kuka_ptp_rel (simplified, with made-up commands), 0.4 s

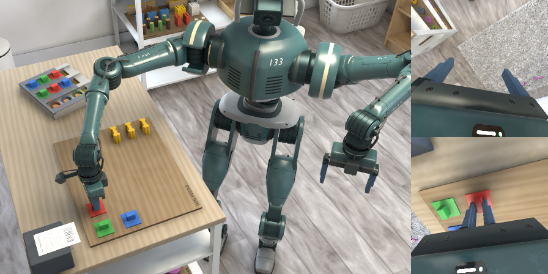R joints 91 46 -108 63 -81 75 64, 566 -380 883, 0 0 -100, -74 -67 0, 15. L joints -33 129 36 100 121 -81 30, 441 327 1086, 0 0 -100, 0 100 0, 110. Torso joints 392. Base. Camera 1443 208 2092, -71 -20 -67, -29 96 2

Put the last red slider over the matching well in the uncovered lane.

R: PTP_REL {A1 6.70, A2 7.86, A3 0.36, A4 10.71, A5 -1.51, A6 5.66, A7 1.29}
R: GRIP(9.2)
L: PTP_REL {A1 0.05, A2 -0.01, A3 0.00, A4 0.06, A5 -0.01, A6 -0.01, A7 0.05}
